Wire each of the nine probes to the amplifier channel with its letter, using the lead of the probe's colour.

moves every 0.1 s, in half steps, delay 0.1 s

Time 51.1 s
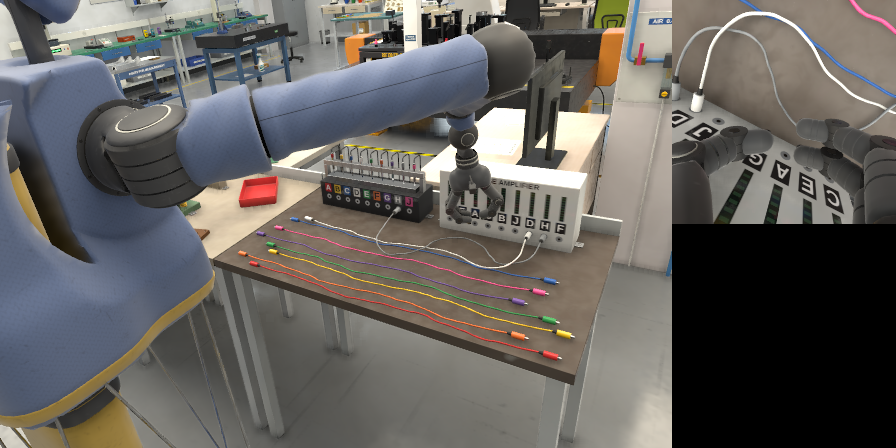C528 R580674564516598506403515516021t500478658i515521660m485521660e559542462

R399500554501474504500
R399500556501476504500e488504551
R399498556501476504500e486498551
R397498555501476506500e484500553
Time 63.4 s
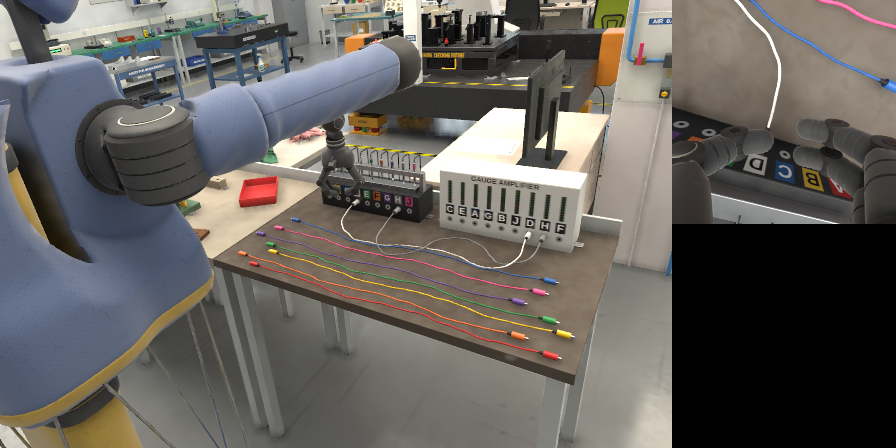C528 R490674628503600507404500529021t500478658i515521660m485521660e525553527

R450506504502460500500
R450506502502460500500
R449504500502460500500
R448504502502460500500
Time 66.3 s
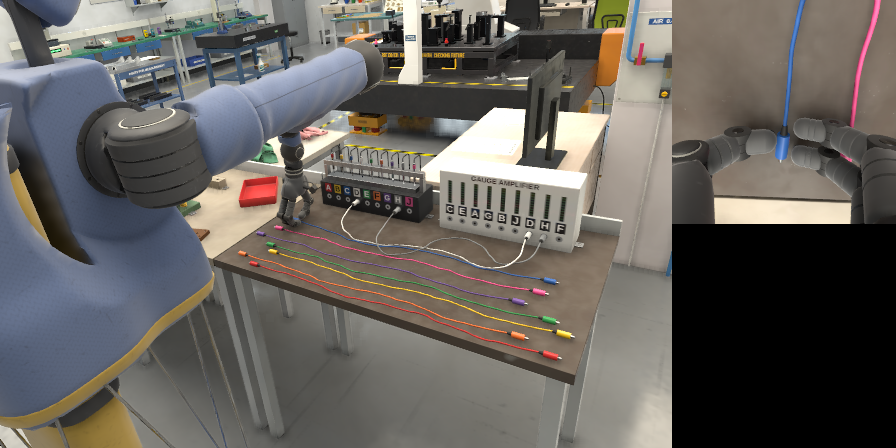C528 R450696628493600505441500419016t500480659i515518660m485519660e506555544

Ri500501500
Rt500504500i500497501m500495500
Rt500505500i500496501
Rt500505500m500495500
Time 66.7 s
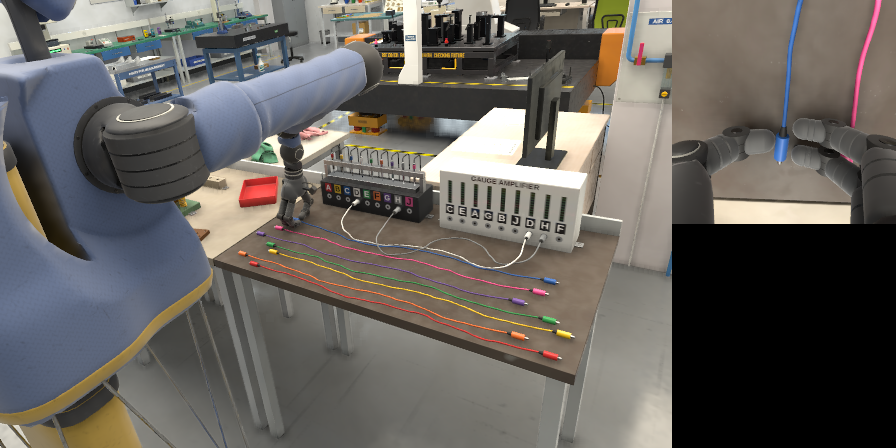C528 R450696628494600505441500419013t500481659i515517659m485517660e506556544

Rt500504500i500496501m500495500
Rt500499500i500496501m500499500
Rt500508495i500494498m500492496
Rt500517489i500487493m500485491
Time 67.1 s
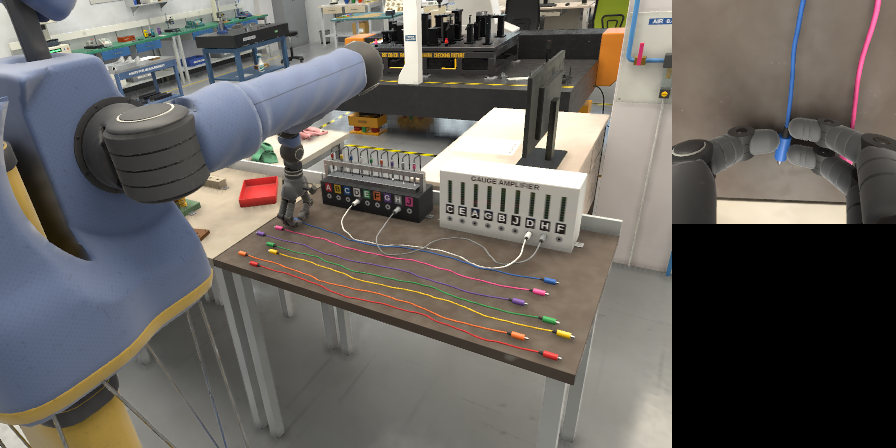C528 R449696628494600505441501419008t500483659i515513660m485514661e506556544

Rt500525483i500482489m500479487
Rt500523484i500482489
hold
Rt500522484m500479488
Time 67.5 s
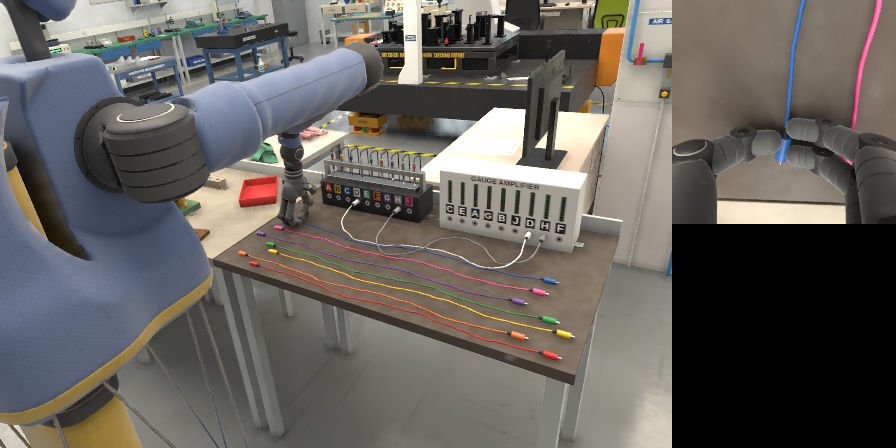C528 R450696628494600505441501419003t500486658i515512659m485513660e506556544

Ri500482490
hold
R498496500
R498486500
R498470500500504500500
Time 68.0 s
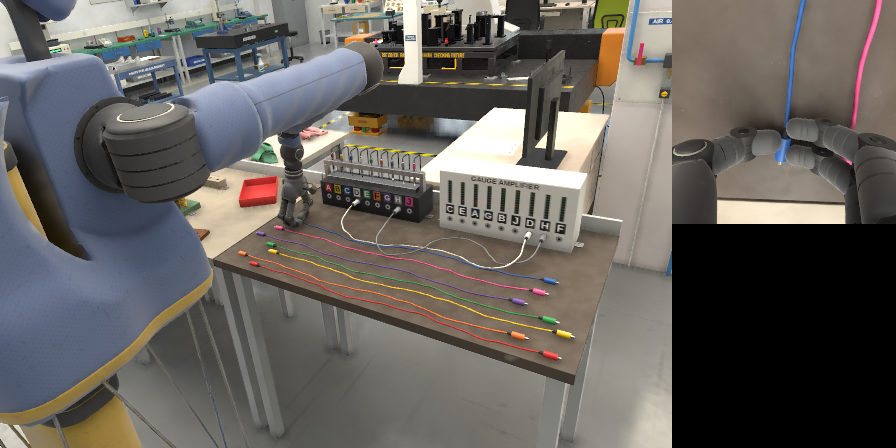C528 R450696628494600505441501419003t500486658i515511659m485512660e507555544

R500444498500514498500
R501426496502524498500
R508426497503532495500
R518438499501538496500
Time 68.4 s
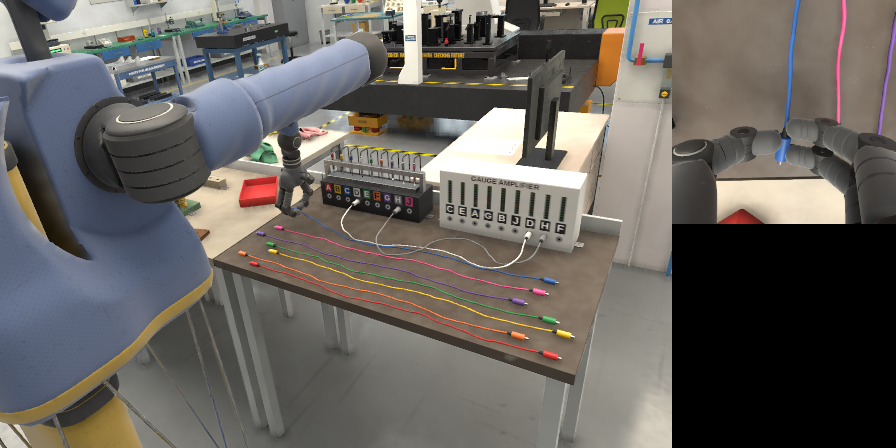C528 R451682628496600508429503429003t500486658i515511659m485512660e510548541

R524464500501540496500e509486491
R533482501501540496500
R534494499501538496500
R536496498501538496500
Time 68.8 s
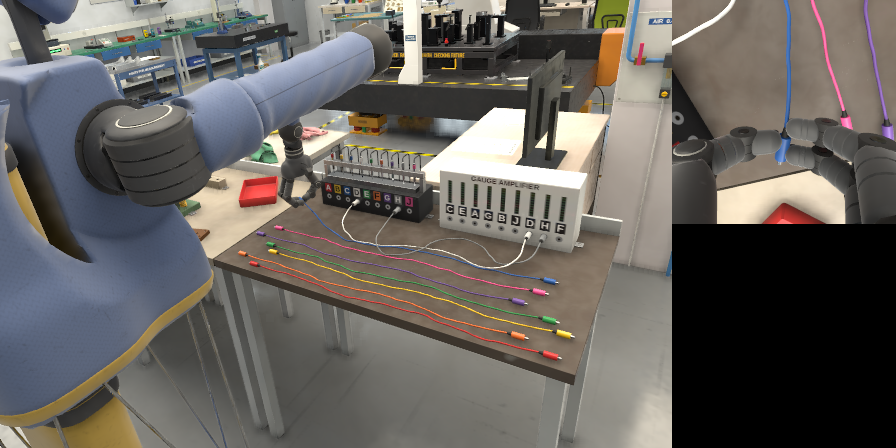C528 R458677628502600510412506453003t500486658i515511659m485512660e513547539

R536498500501538494500
R538496500501538494500
R536496500501538494500
R538498500501538494500
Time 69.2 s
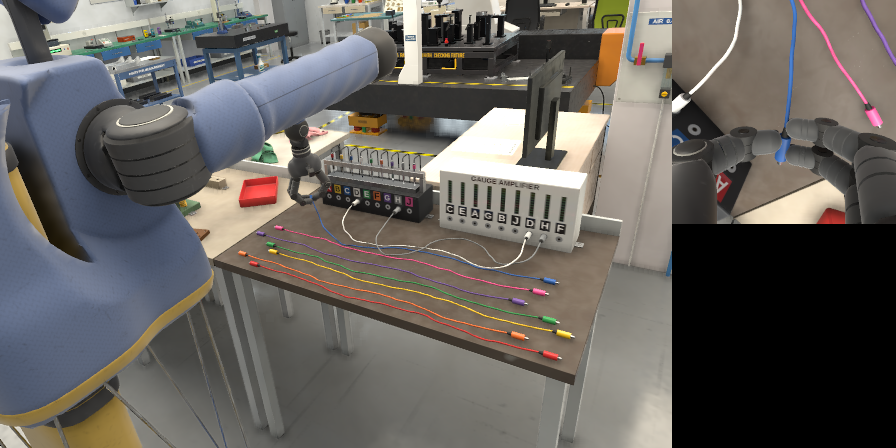C528 R467677628508599509403510479003t500486658i515511659m485512660e514548538

R536498500499540494500e495506505
R536498500499540494500
R537496502499538494500
R536496500499538494500
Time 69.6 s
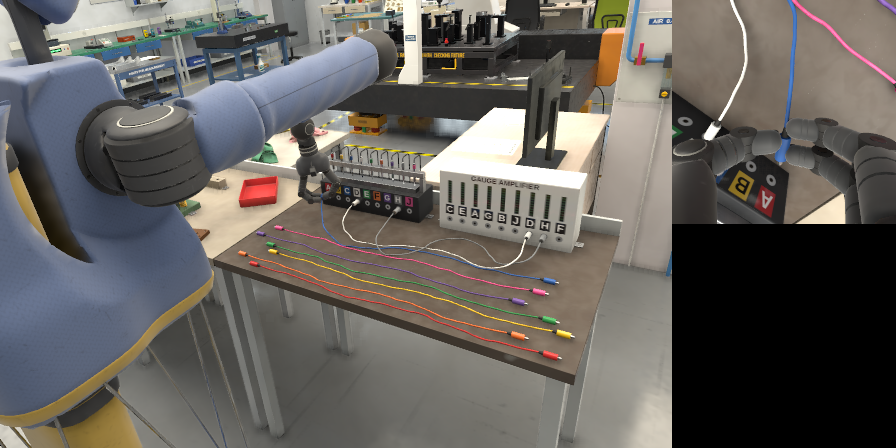C528 R475677628514599506401513508003t500486658i515511659m485512660e514549538

R536498500499538494500e484488513
R537502502499538494500e475484520
R534514513497536494500e473506522
R531532519497532496500
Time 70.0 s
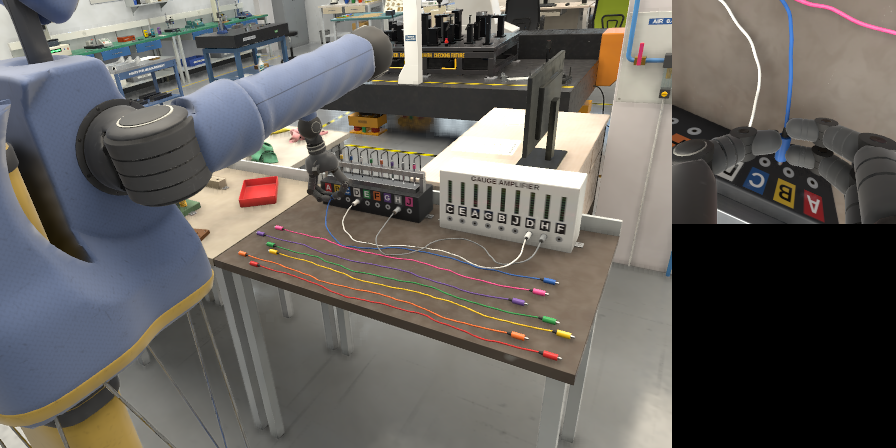C528 R483678629518598501407517532003t500486658i515511659m485512660e511547540

R526542524499526496500
R520542523499518496500
R508526513
R500506502500502498500
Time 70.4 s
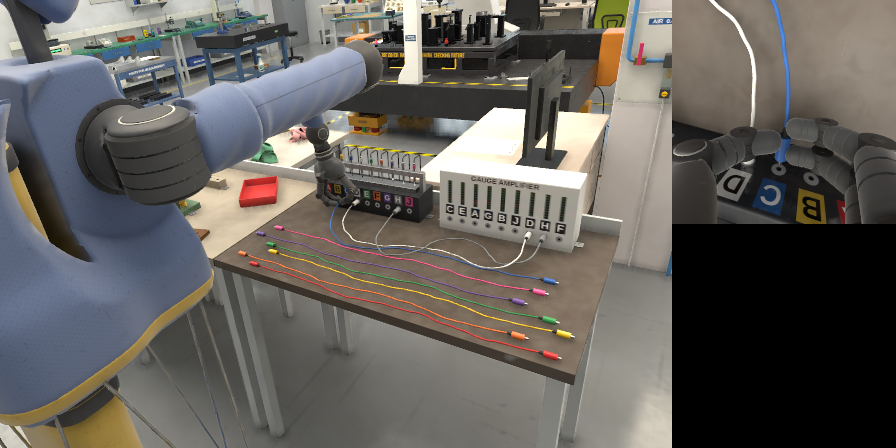C528 R488687634520598496414519547003t500486658i515511659m485512660e505556545

R496496499
hold
Rt500523483i500481489m500479487
hold
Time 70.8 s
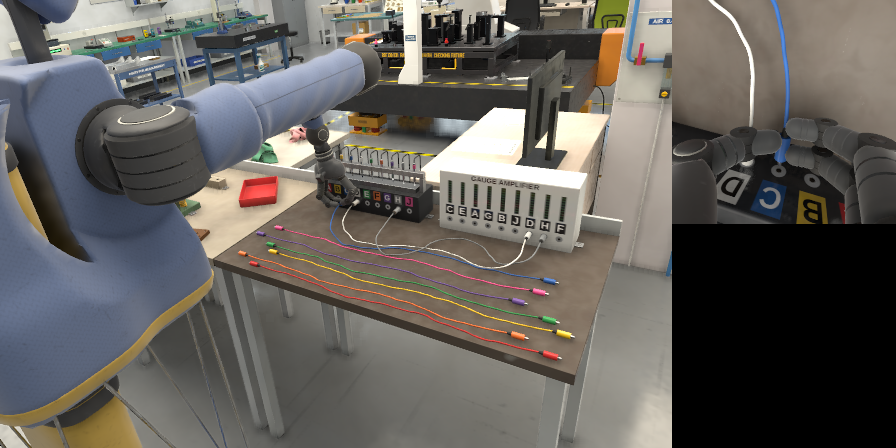C528 R488687634520598496414519547003t500486658i515511659m485512660e505556545

R501502504498500502500
R504502510494500503500
R506502511494500503500
R506500511496502503500
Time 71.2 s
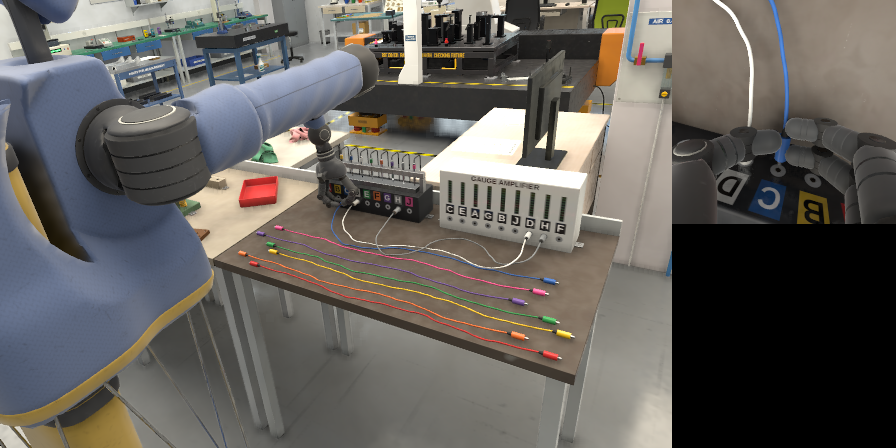C528 R489688635518598494413519546003t500486658i515511659m485512660e503557547

R505498509
R504496510500500500500
R504498510
R506498511
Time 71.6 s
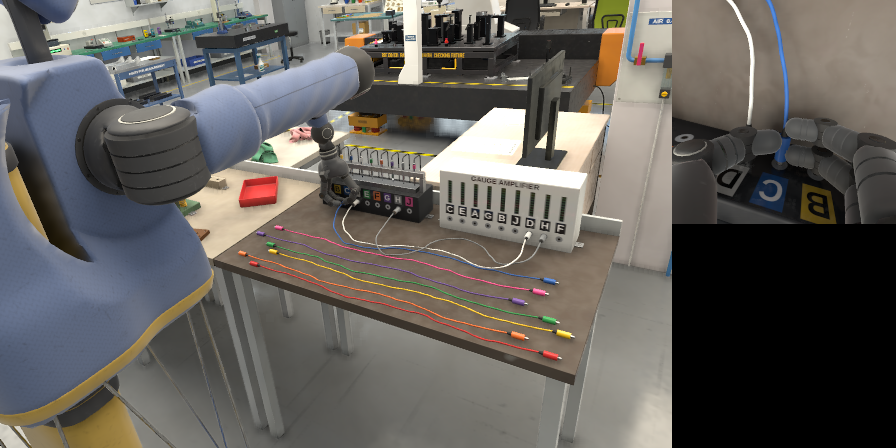C528 R491688637517598493414519547003t500486658i515511659m485512660e501558548

R508498515
R511498517
R508498513
hold
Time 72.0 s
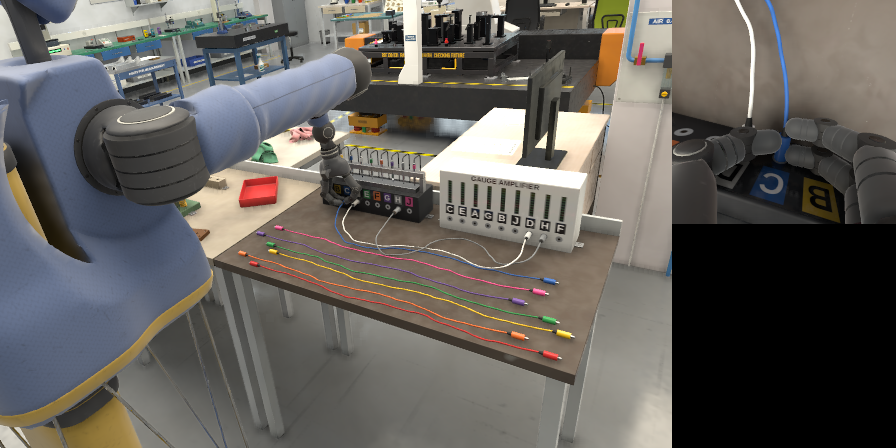C528 R491688638517598492413519547003t500486658i515511659m485512660e500559549

hold
R501498504
R498498500i500482489
R498498498t500518488i500487493m500485491
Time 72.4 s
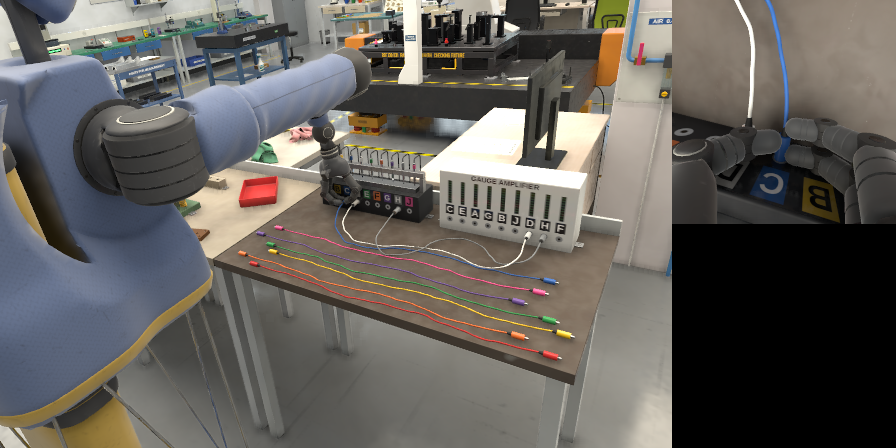C528 R491688638517598493414519547003t500486658i515511659m485512660e500559549

R498496498t500506496i500498498m500496497
Rt500497500i500505501m500504500
Rt500495500i500507501m500505500
Rt500495500i500507501m500504499
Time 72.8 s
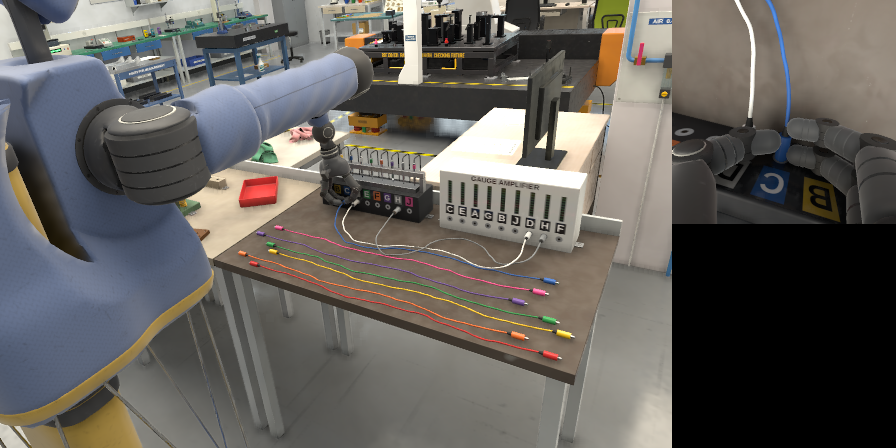C528 R491688638517598493414519547009t500484658i515514659m485515660e501559548

Rt500496500i500504501m500503500
R496494499t500497500i500503500m500504500e493498507
R495476493500502500500t500497500i500503500m500504500e496472503
R496454485500506500500e500450498
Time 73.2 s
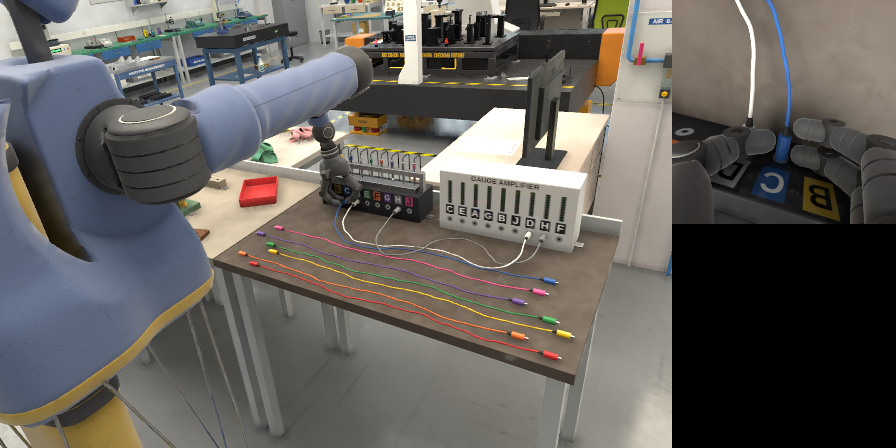C528 R491686638517598493414518547018t500479658i515519660m485520660e501556548

R506434461502516500500
R521430438502526502500e552440455
R546452422503530504500e564448443
R566478417503530504500e573472434
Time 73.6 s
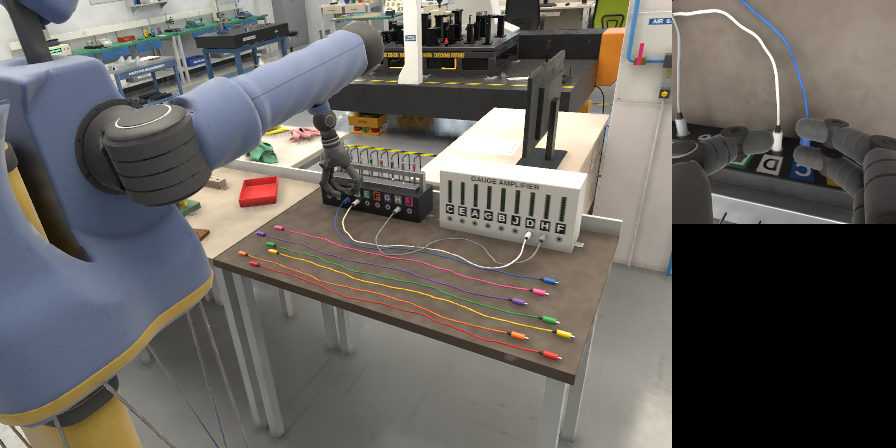C528 R496674627516598493422517560021t500478658i515521660m485521660e511542539

R578496415502530502500e578494427
R580500419502528502500
R579500421502528502500
R578498419502528502500
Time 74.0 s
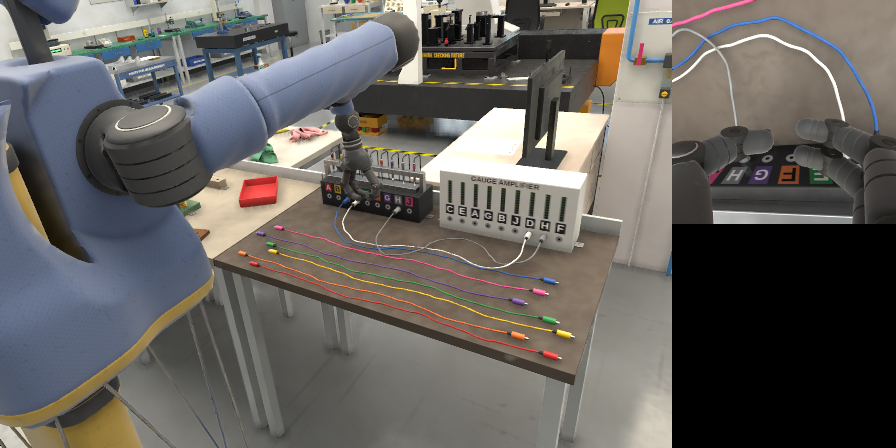C528 R513674610513599492436514576021t500478658i515521660m485521660e528541522

R576498419502528500500e559502424
R579498421502528500500
R579498421502528500500
R578500419502526500500e550512419
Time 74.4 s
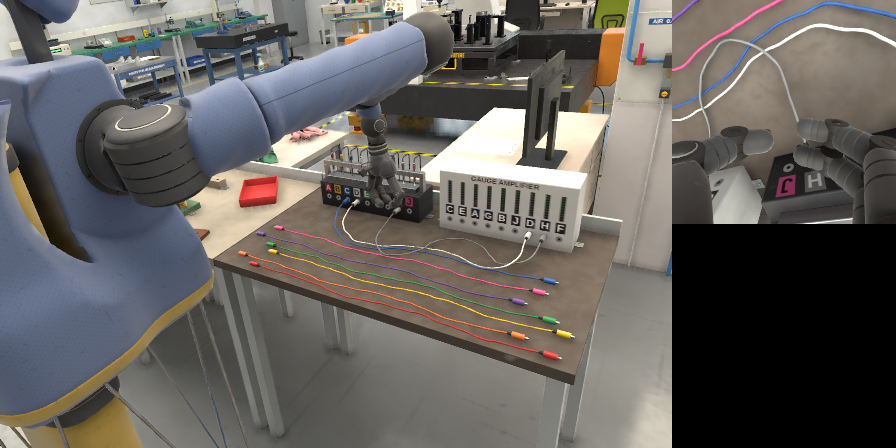C528 R531674593511599492454512588021t500478658i515521660m485521660e542541504

R578498419502526500500e546508418
R579498421504528499500e542504417
R578500419504528499500
R579498421502528500500
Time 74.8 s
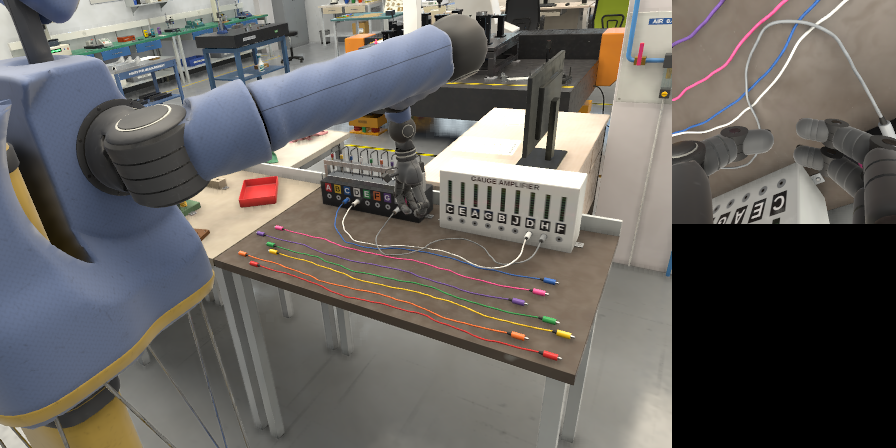C528 R548675576509599493472510596021t500478658i515521660m485521660e552541485

R579498421502528500500
R579498421502528498500e526506421
R578500419502528498500e522506424
R579498421504526497500e520510424
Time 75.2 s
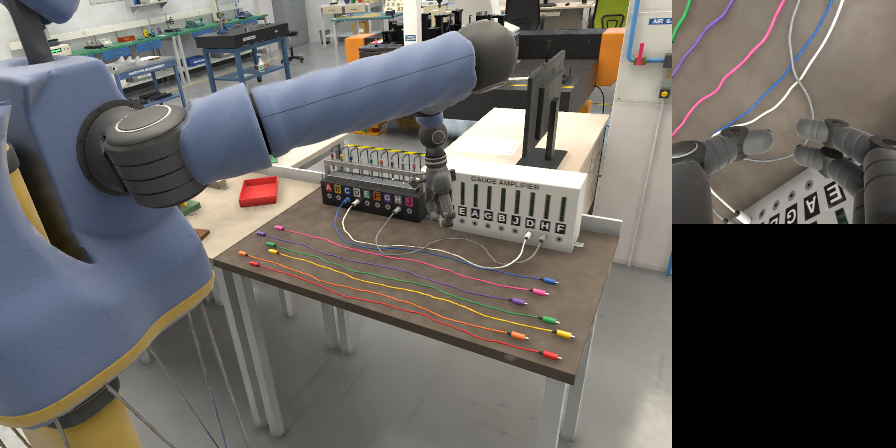C528 R566675559508599493493508599021t500478658i515521660m485521660e558542467

R579498421504526497500e518512422
R581496421504528497500e515512427
R579498421502528498500e513520427
R579498421502528498500e511526429
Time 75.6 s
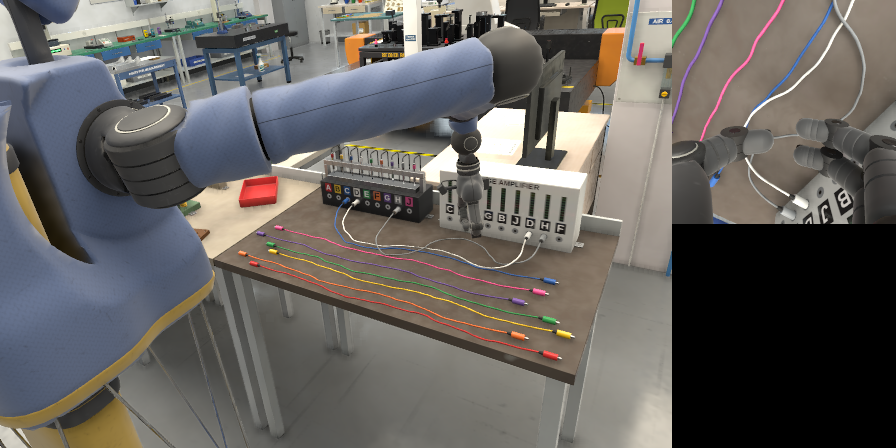C528 R584675542508599494513505599021t500478658i515521660m485521660e562545450

R578500419501528496500e508522436
R579498421501526496500e505516443
R580504419501528496500e503516445
R579508421503528495500e502518451
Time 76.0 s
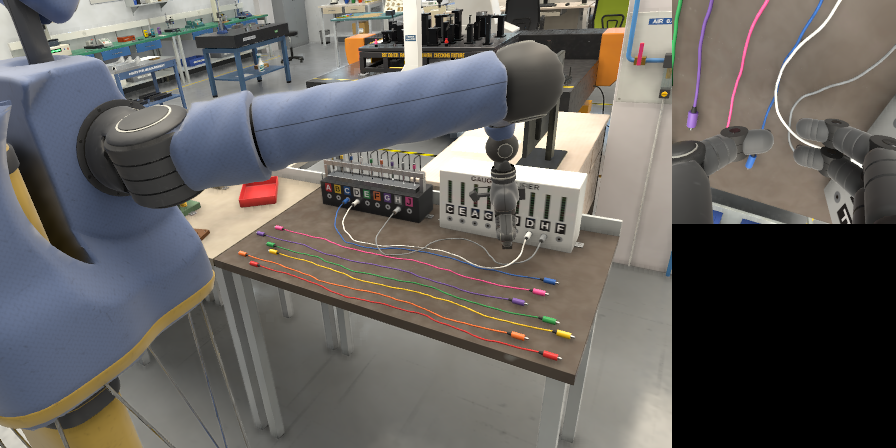C528 R601676525509599493533503594021t500478658i515521660m485521660e563548436

R577514421501528496500e501520457
R575520421501528496500e501522467
R561520438501524496500
R545516452501518496500
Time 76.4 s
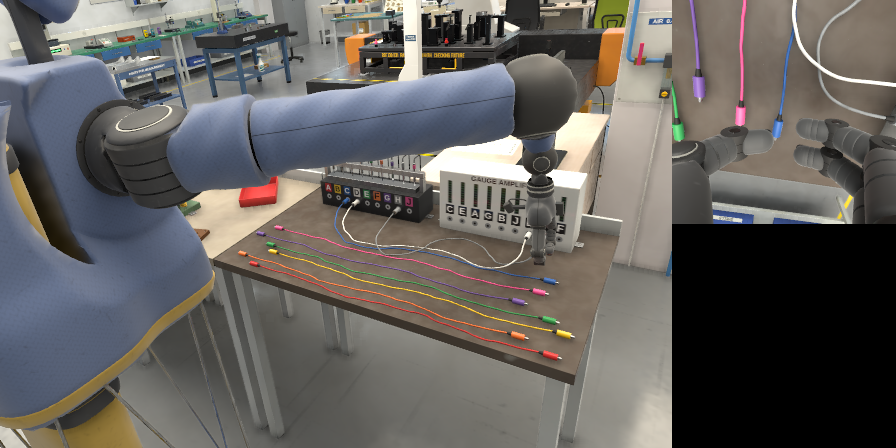C528 R617681509509599493551501586021t500478658i515521660m485521660e563551427

R520506475
R503500491500502498500
R496496501
hold
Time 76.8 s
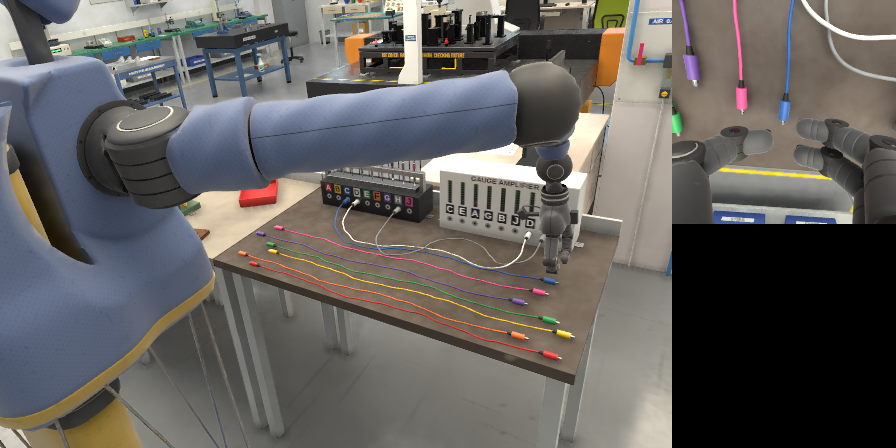C528 R620682506510599493554501584021t500478658i515521660m485521660e563552425

hold
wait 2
R496494501
hold
hold
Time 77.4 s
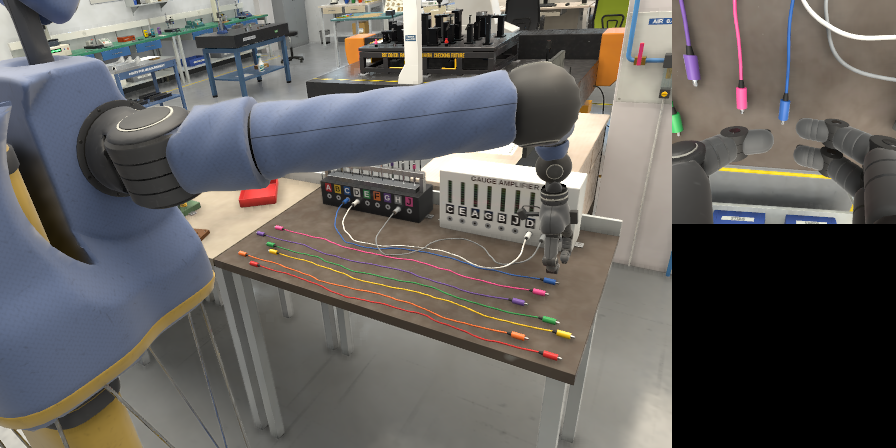C528 R620682506510599493554501584021t500478658i515521660m485521660e563552425

hold
R491514505498500502500t500502500i500499500m500499500
R483534511497500507500t500505499i500497499m500497499
R478550514497500509500t500502500i500499500m500499500
R480554513497500507500t500504499i500497499m500498499
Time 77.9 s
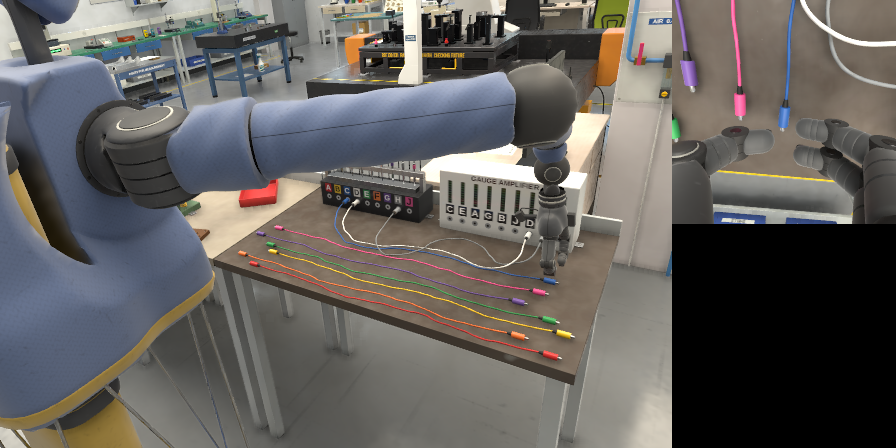C528 R618687508507599491554504584017t500481658i515520660m485520660e564556431

R485544506t500498501i500500501m500500501e501524534
R492528503
R496510499
hold
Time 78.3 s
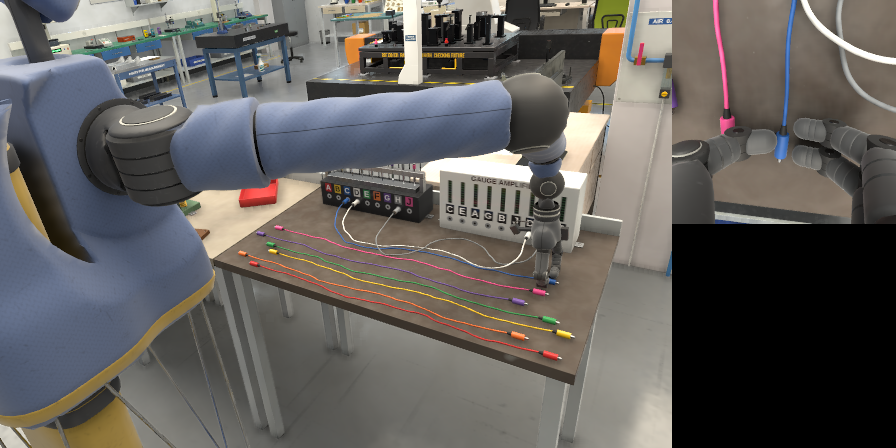C528 R617696509505599490554506584017t500480659i515518659m485520660e564558434

Ri500501501
Rt500504500i500497501m500495500
Rt500505500i500496501
Rt500505500i500496501m500494500
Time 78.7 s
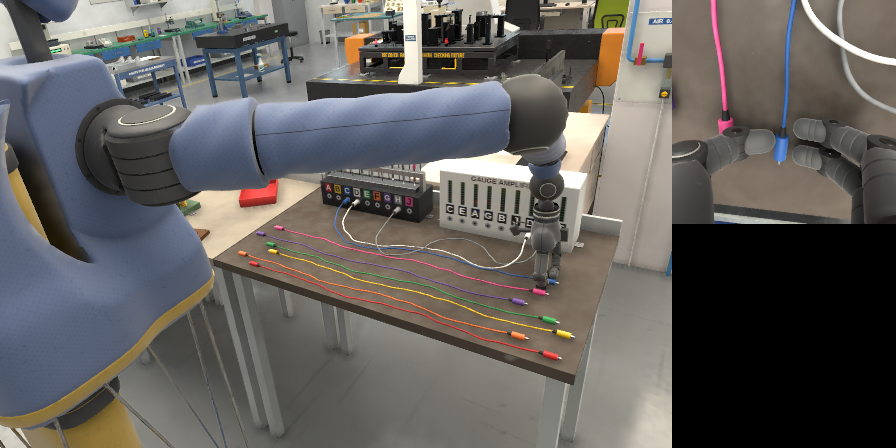C528 R616696509505599490554505584014t500481659i515517659m485518661e564558434

Rt500504500i500496501m500494500
Rt500499500i500496501m500499500
Ri500496501
Rt500504497i500497498m500495497
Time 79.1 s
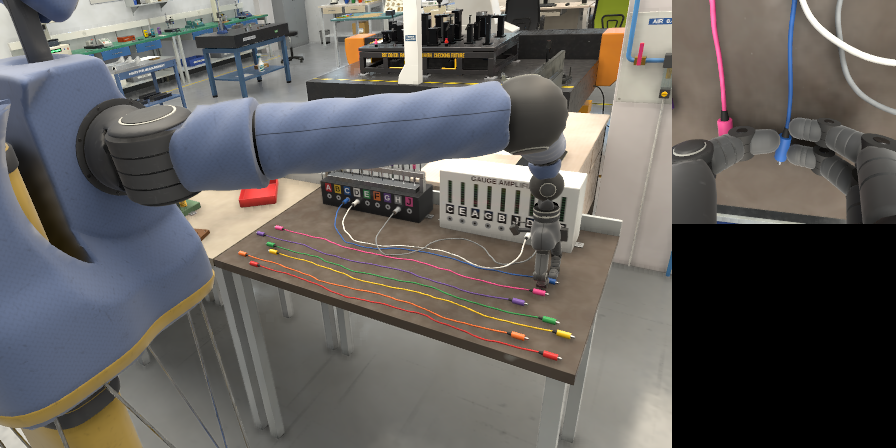C528 R616696509505599491554505584008t500484659i515513660m485514661e564558434

Rt500515491i500491494m500487493
Rt500523485i500485490m500481489
Rt500523484i500483490m500480488
Rm500480488
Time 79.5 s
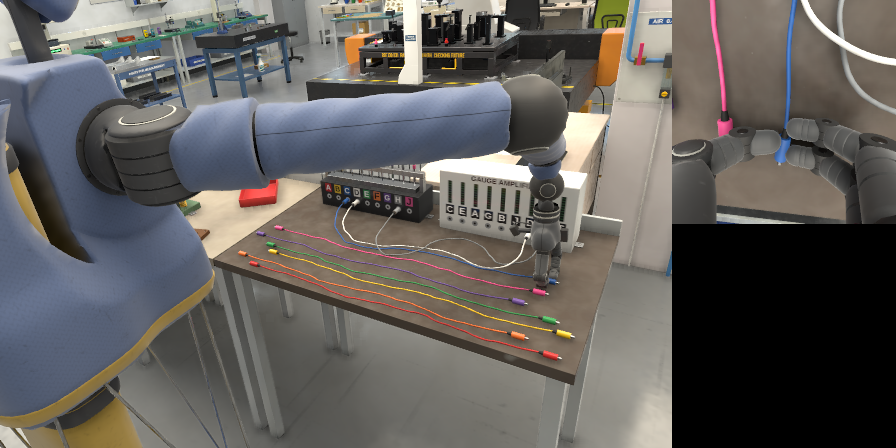C528 R616696509505599490554505584004t500486658i515511658m485513660e564559434

Rt500522484i500483490m500479488
hold
Rt500523484i500482490
hold
R496496499
R496486499
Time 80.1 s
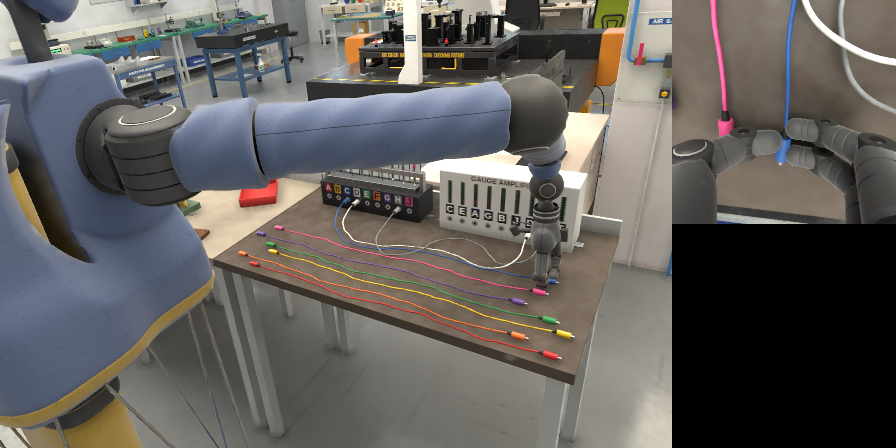C528 R616696509505599490554506584003t500486658i515511658m485513660e564559434

R496468499500496500500
R494442501500484500500
R491424505500474500500
R480424517500466500500e499466492
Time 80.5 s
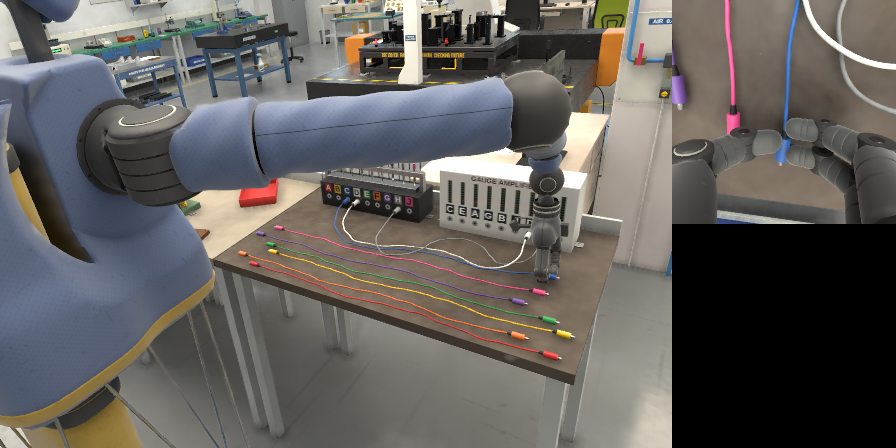C528 R616688509506599491547505588003t500486658i515510659m485513660e564554430

R470438531500462500500e499470504
R459460547500460500500e499478518
R448480559500460500500e499486531
R443490566502462500500e500494536
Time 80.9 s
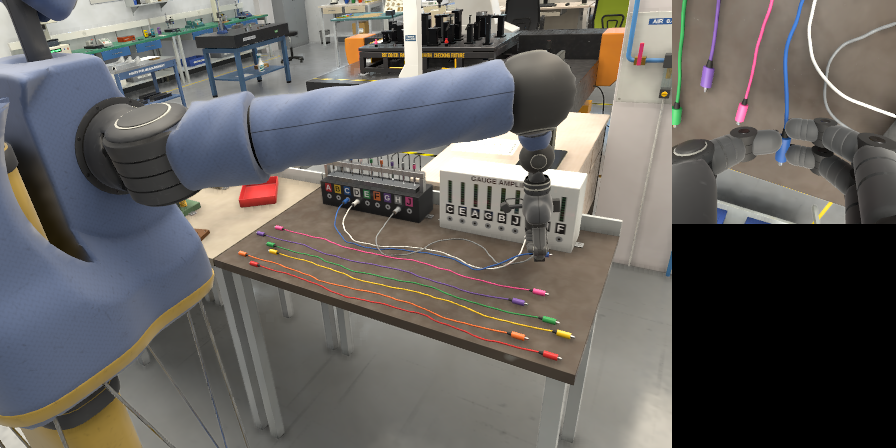C528 R609678517508599494521505598003t500486658i515510659m485513660e563548432

R442494568502462500500e499494543
R441496566502462500500
R440496568502460500500
R441496566502460500500
